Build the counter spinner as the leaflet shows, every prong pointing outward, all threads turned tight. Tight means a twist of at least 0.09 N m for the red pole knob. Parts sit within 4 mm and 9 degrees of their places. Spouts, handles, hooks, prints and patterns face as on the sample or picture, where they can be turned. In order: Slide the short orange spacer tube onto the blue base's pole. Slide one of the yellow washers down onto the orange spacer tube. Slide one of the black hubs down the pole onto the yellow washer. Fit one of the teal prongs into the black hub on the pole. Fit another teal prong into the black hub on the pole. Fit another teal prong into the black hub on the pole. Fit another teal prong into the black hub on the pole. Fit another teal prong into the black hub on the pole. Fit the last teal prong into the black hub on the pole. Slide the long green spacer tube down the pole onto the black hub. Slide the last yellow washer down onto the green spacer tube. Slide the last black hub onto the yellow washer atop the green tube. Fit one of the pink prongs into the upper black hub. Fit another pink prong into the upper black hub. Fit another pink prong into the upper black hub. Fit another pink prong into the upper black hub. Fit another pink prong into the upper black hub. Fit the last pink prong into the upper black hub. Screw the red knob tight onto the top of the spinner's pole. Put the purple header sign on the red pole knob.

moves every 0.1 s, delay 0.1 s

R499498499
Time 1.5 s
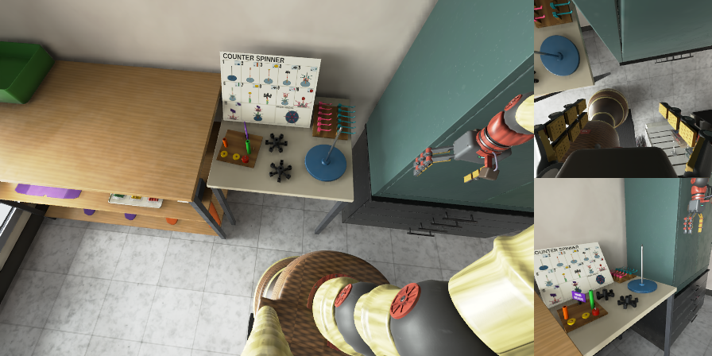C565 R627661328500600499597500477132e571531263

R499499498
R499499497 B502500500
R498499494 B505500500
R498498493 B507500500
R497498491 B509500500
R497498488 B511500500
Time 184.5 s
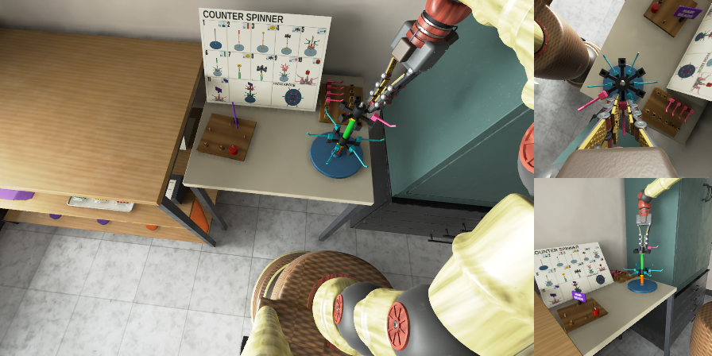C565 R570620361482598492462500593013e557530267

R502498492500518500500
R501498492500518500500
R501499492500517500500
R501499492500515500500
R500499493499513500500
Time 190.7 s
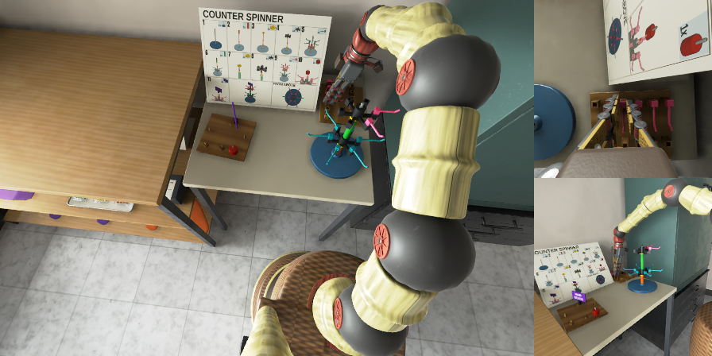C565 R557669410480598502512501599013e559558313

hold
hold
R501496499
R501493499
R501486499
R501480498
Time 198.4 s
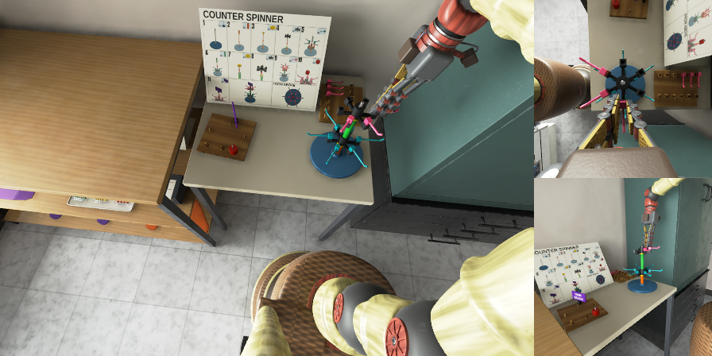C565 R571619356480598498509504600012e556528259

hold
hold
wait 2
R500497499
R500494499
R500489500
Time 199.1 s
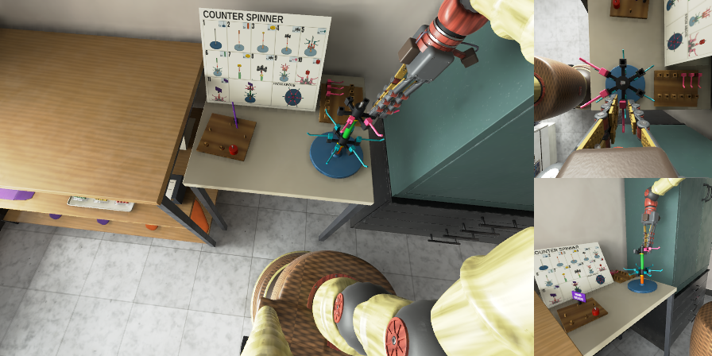C565 R571618356480598498508504600019e556528259

R500486504
R499489516
R497496530
R495506541
R493513545
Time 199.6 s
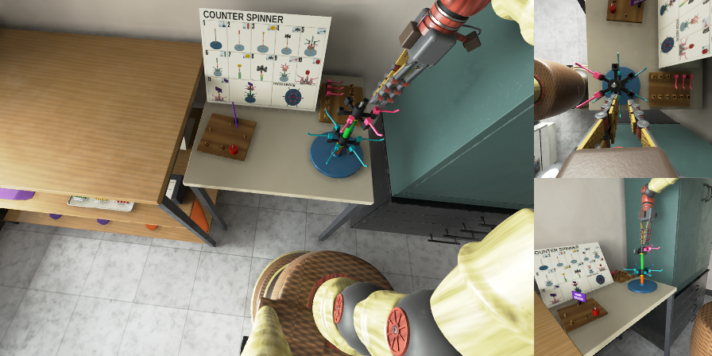C565 R570614364480598498508504600019e557529266

R493519545
R492524543
R492529540502501501500
R492532538503502501500
R492535536
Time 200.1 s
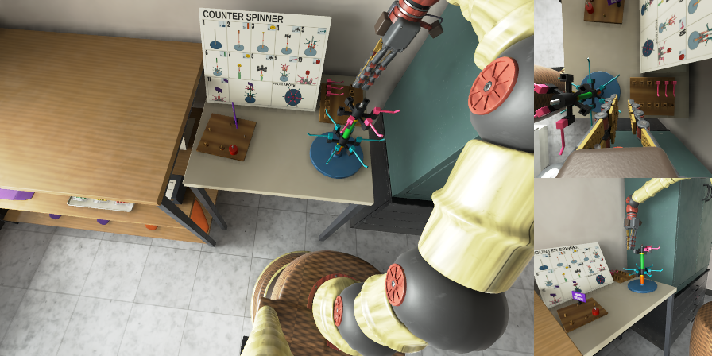C565 R566626387480598497508505600019e559538288

R492537535502502500500
R492538534502502500500
R492538532503502500500
R492537530
R493534529502501501500
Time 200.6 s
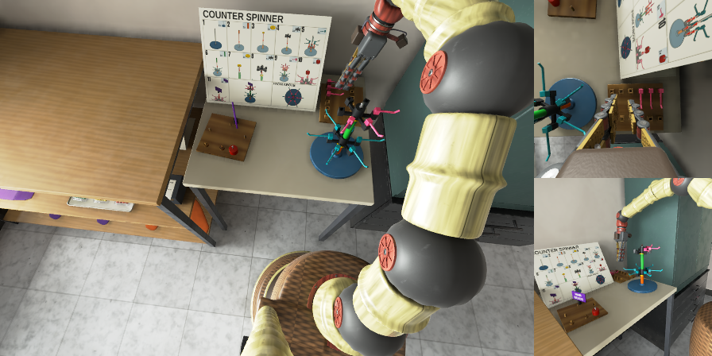C565 R561646406480598500511503599019e560550305

R494528524
R496521517502501500500
R499510509
R500503503
hold
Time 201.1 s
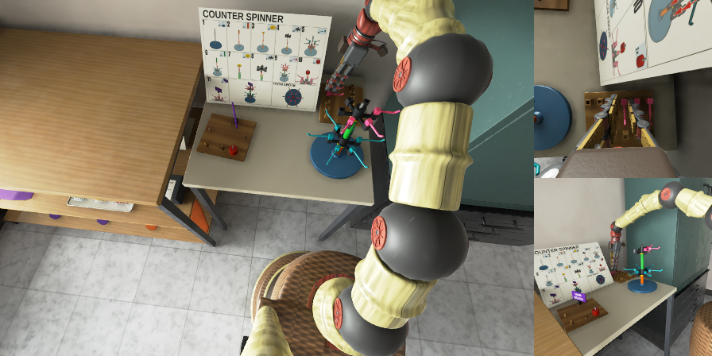C566 R558660417480598501513501599019e559560316

hold
hold
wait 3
R501500499
R501502499
R501507498
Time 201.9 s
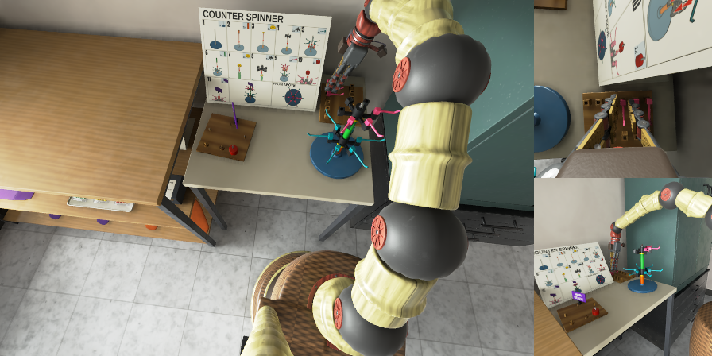C565 R558661418480598502513500599019e559561317

R501511498
R500514499
R500512499
R501508499
R501503499
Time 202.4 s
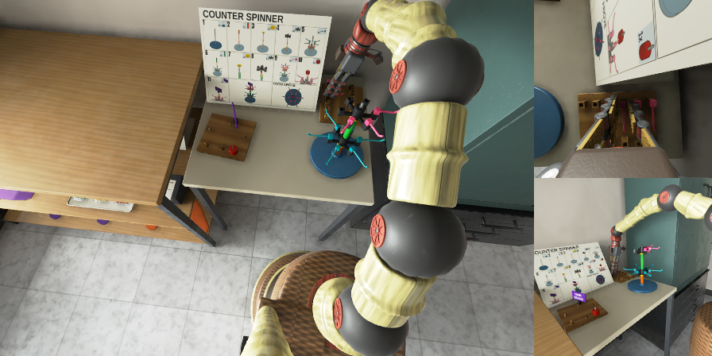C565 R558668418479598502513501599019e559563318

hold
hold
R500498498500500500480
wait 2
R501499499
hold
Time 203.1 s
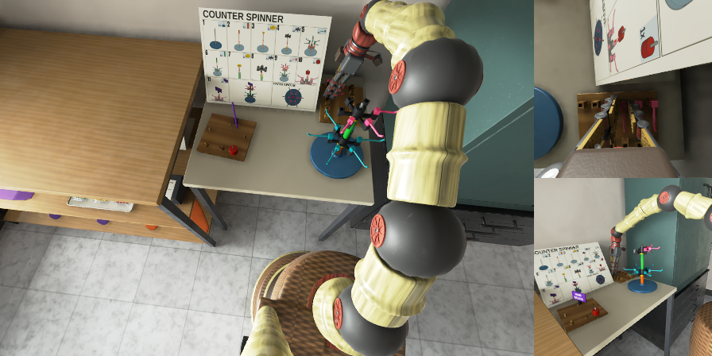C565 R558669418480598502513501599019e559563318

hold
hold
hold
hold
hold
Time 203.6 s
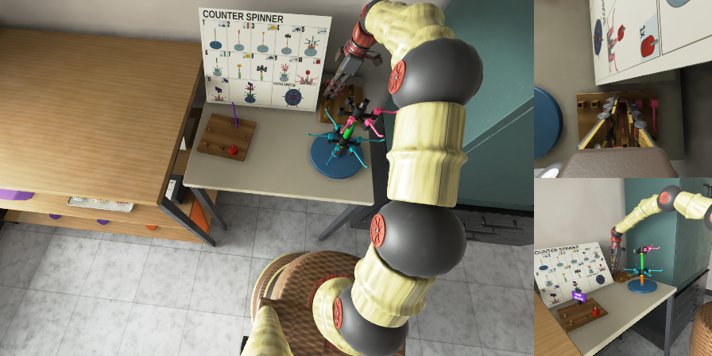C565 R558669418480598502513501599013e560563318

hold
hold
R501496499
R501493499
R501486498
R501479498
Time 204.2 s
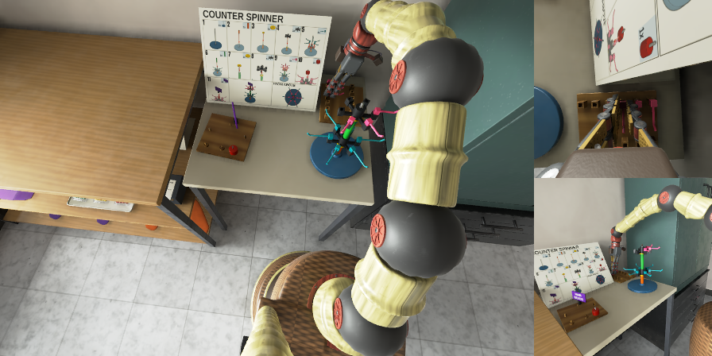C565 R558668418480598502513501599012e560563318

R501470496500498500500
R502464493500496500500
R503460488500490500500
R503461483499485500500
R503462479499482500500
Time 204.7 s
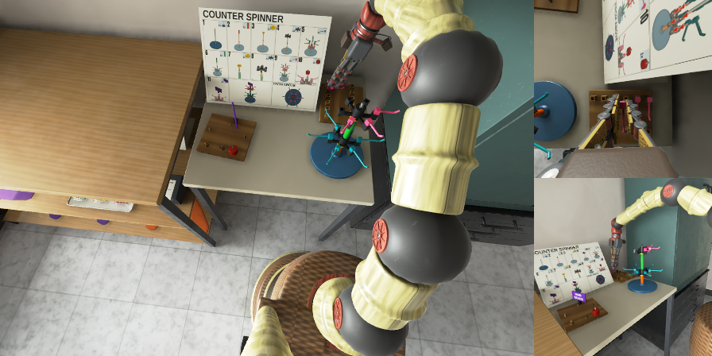C565 R558653415480598501505500600012e559557313

R503463476499481500500
R504464474499480500500
R504466473499480500500
R504468471499480500500
R505469469500480500500
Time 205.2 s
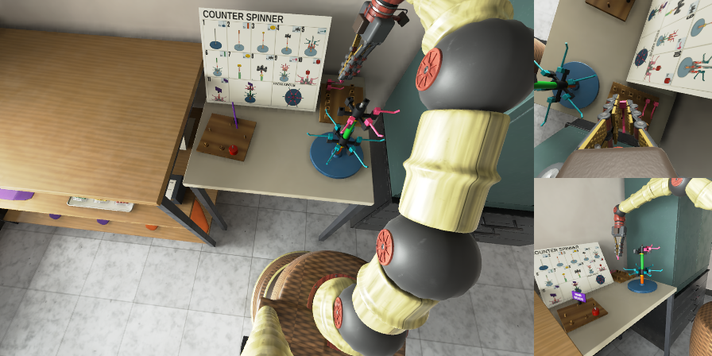C565 R560634403481598493471501596012e559548305

R506471467500481500500
R506473466499481499500
R506476464499480499500
R506479463499480500500
R506481462499481500500
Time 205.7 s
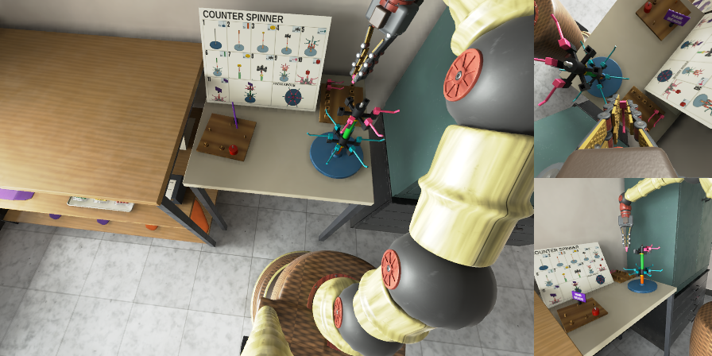C565 R563619386485598487439501579012e558539292

R506484463499482500500
R506490466499486499500
R505494472499492500500
R503497482500496500500
R502499491
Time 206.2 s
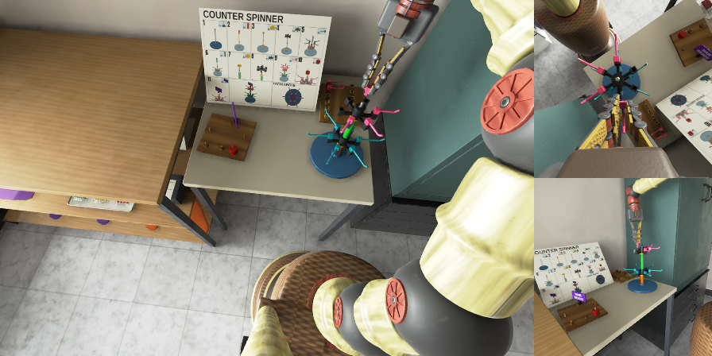C565 R566613369490598483420502560012e556532278

R501500496
hold
hold
R501498499500500500500
hold
hold
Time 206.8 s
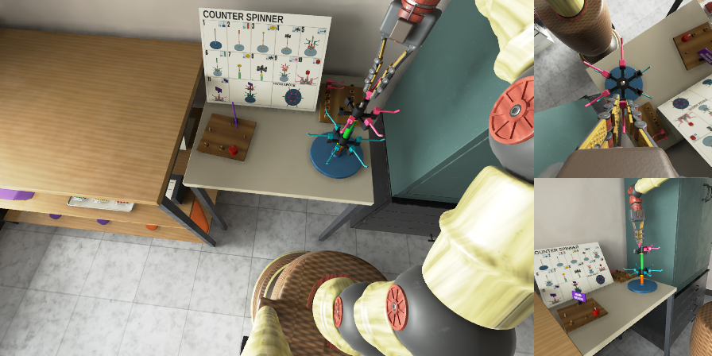C565 R566613367490598483419502558012e556532276

hold
R501499498
R501500498
R501501498499501500500
R500503499499501501500
R500505499
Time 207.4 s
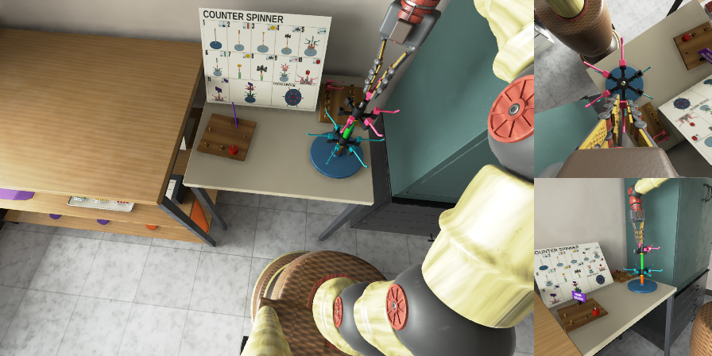C565 R566614367490598482419502559012e556532276

R501507499
R501509498
R501510497
R500512496
R500513496
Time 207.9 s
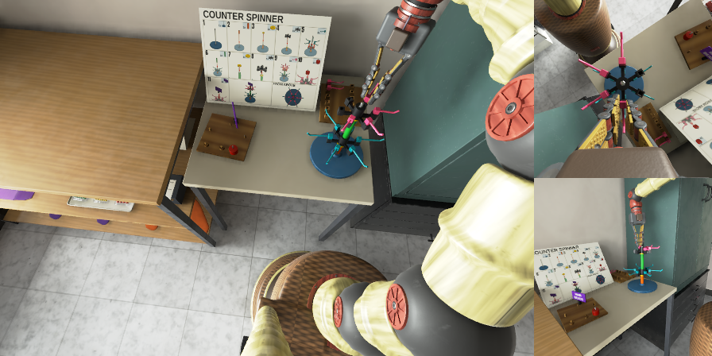C565 R566618367489598482419502559012e556532277

R500513497
R500517497
R500518497
R499519496
hold
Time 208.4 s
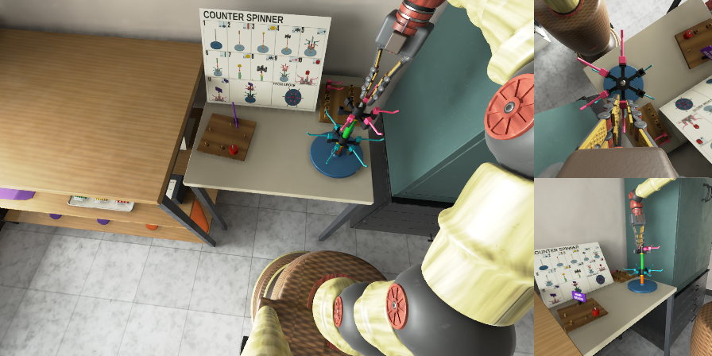C565 R567619368489598483419501559012e556533278

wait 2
R500517497
R500515497
R500509497
R500503497499501500500
R502500496499505500500
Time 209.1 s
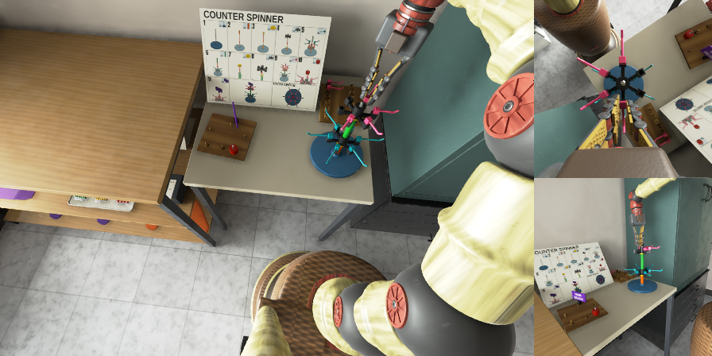C565 R567619368489598483419501559012e557533278

R504497495499510499500
R505496493500515499500
R505496492501517500500
R505497492500518500500
R505498492500518500500
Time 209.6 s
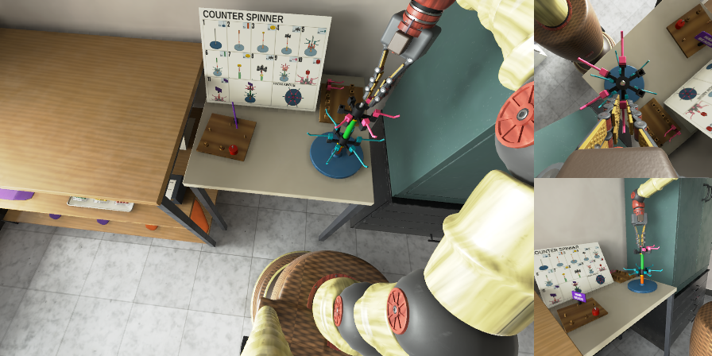C565 R568619365486598485433502574012e557531273

R504498493500518500500
R504498492500518501500
R503499492500518501500
R503499492500518500500
R502499492499518500500
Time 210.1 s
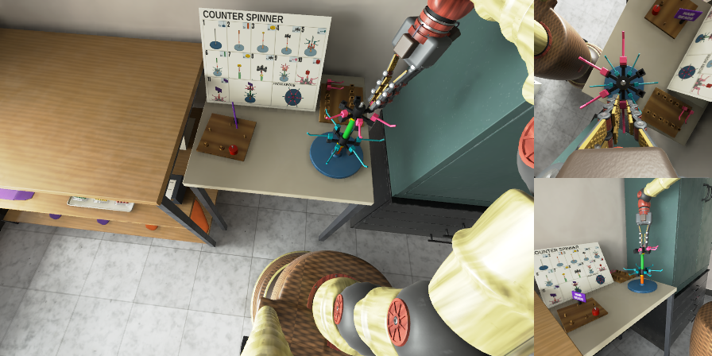C565 R570619361482598491462501592012e557530268

R502498492499518500500
R501498492500518500500
R501498491500517500500
R501498492500515500500
R500498494500513500500
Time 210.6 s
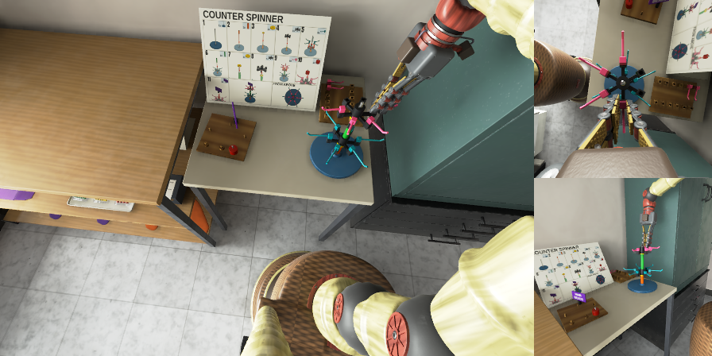C565 R571619358480598497494502600012e556528261

R500499496500508500500
R501499497500504501510
R501499498500501501507
R500498499500500500500
R500498499
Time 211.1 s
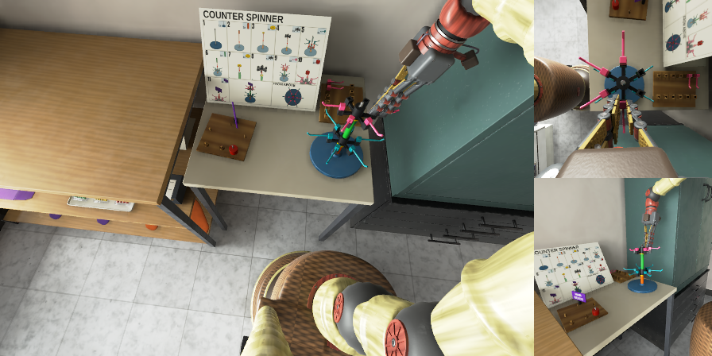C565 R571619356479598500508502600013e555528258

hold
hold
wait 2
R500497499
R500494499
R501488501
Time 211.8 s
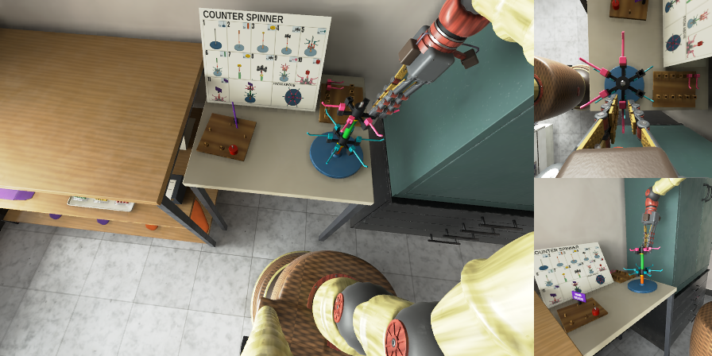C565 R571618356480598499508502600019e555528258

R501484506
R500488520
R498497534500501500500
R496509544
R495518547501501501500
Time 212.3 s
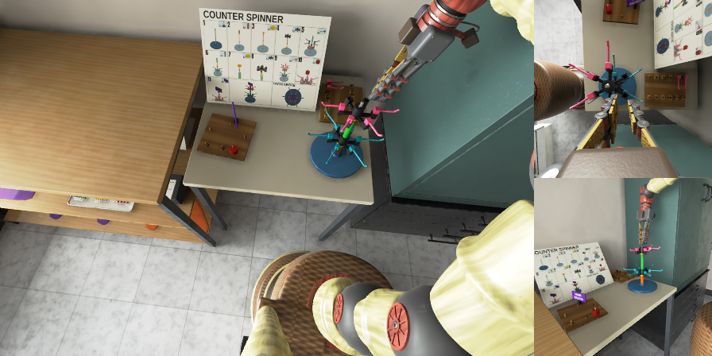C565 R570614368480598499509502600019e557529266

R494525546
R493528544501501500500
R492531542501502500500
R493533542502502500500
R493534541
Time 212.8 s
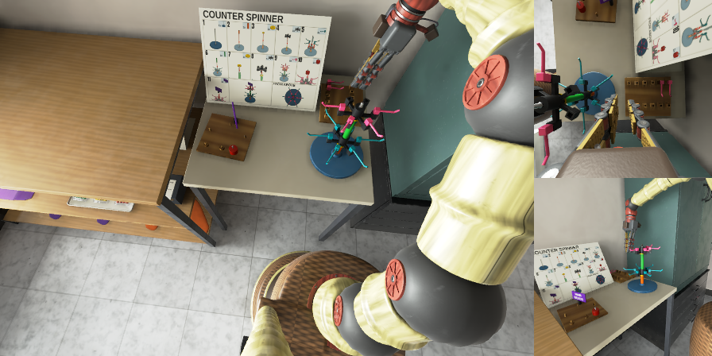C565 R566629391480598500511503599019e560538288

R492534540502501500500
R492535540502502500500
R492535539
R492535538
R492533536
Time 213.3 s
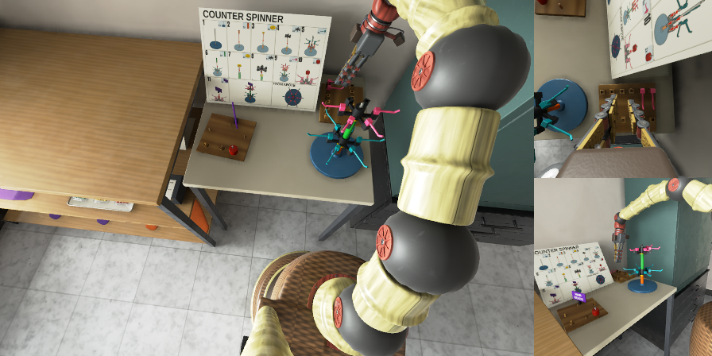C565 R562649413480598501512502599019e560553309

R493527529
R495520521
R498510512
R500504505
hold
